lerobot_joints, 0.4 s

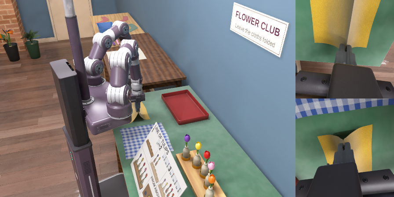R joints -49 27 49 86 1 21 152, 282 66 88, -4 -4 -100, -97 25 3, 3. L joints 22 38 26 110 1 12 -127, 335 299 86, -10 -5 -99, -96 25 9, 3. Torso joints 789. Base. Camera -335 -1227 1074, 40 75 -53, 87 -49 -3
{"right_j1.pos": -48.8, "right_j2.pos": 26.7, "right_j3.pos": 49.4, "right_j4.pos": 86.2, "right_j5.pos": 0.7, "right_j6.pos": 20.8, "right_j7.pos": 152.4, "right_grip.pos": 3, "left_j1.pos": 21.8, "left_j2.pos": 38.4, "left_j3.pos": 25.9, "left_j4.pos": 109.8, "left_j5.pos": 0.9, "left_j6.pos": 12.2, "left_j7.pos": -127.1, "left_grip.pos": 3, "t1.pos": 789.4, "forward.pos": 0.0, "left.pos": 0.0, "turn_left.pos": 0.0}

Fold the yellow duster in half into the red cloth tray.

{"right_j1.pos": -46.8, "right_j2.pos": 12.9, "right_j3.pos": 44.9, "right_j4.pos": 94.5, "right_j5.pos": -0.1, "right_j6.pos": 29.5, "right_j7.pos": 151.1, "right_grip.pos": 5, "left_j1.pos": 19.8, "left_j2.pos": 24.2, "left_j3.pos": 21.0, "left_j4.pos": 116.7, "left_j5.pos": -1.4, "left_j6.pos": 21.8, "left_j7.pos": -123.0, "left_grip.pos": 6, "t1.pos": 789.4, "forward.pos": 0.0, "left.pos": 0.0, "turn_left.pos": 0.0}
